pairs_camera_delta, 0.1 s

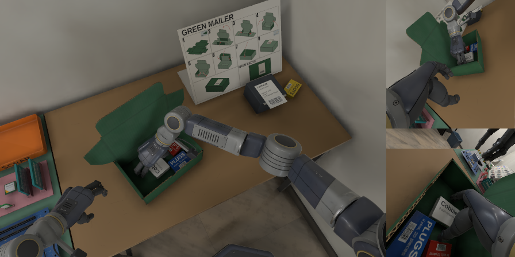R -138 124 914, -10 36 93, -75 58 -31, 96, tips 15 -12 123, 24 105 124, 6 106 125, -10 41 66, -22 39 60. L -276 216 732, 7 30 95, -35 90 -26, 53, tips 15 -13 124, 24 -81 125, 6 -81 125, -10 -40 66, -21 -39 60. Base. Camera 883, -1 -47 -88

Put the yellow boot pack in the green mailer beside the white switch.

R: position x=+0 y=-2 z=-3 thumb thumb_x=+0 thumb_y=+0 thumb_z=+0 index index_x=+0 index_y=+0 index_z=+0 middle middle_x=+0 middle_y=+0 middle_z=+0 ring ring_x=+0 ring_y=+0 ring_z=+0 little little_x=+0 little_y=+0 little_z=+0 | L: position x=+0 y=+0 z=+0 rotation rx=+0.0 ry=-0.1 rz=+0.0 grip=+1 thumb thumb_x=+0 thumb_y=+0 thumb_z=+0 index index_x=+0 index_y=+0 index_z=+0 middle middle_x=+0 middle_y=+0 middle_z=+0 ring ring_x=+0 ring_y=+0 ring_z=+1 little little_x=+0 little_y=+0 little_z=+0 | base forward=+0 left=+0 turn_left=+0.0
